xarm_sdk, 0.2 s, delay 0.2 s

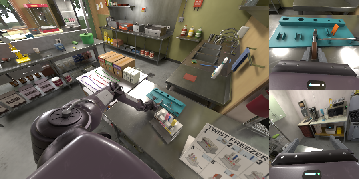R 110 -656 594, 49 -83 -26, -87 -43 -24, 110. L 677 228 18, 80 -16 -57, -20 -98 0, 26. Base. Head 40 44. Camera 117 53 757, 55 47 -69, 65 -76 0
right.set_servo_cartesian([110.3, -655.8, 593.9, -137.7, -69.4, -103.8])
right.set_gripper_position(850)
left.set_servo_cartesian([676.6, 228.5, 18.2, 179.6, -55.1, -10.9])
left.set_gripper_position(202)
base.move(0.0, 0.0, 0.0)
head.move(40.2, 43.8)

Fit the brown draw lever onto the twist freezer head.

right.set_servo_cartesian([110.3, -655.8, 593.9, -137.9, -69.3, -103.7])
left.set_servo_cartesian([676.4, 228.6, 18.0, 179.6, -55.0, -10.9])
left.set_gripper_position(166)
base.move(0.1, -0.1, 0.0)
head.move(40.1, 43.8)
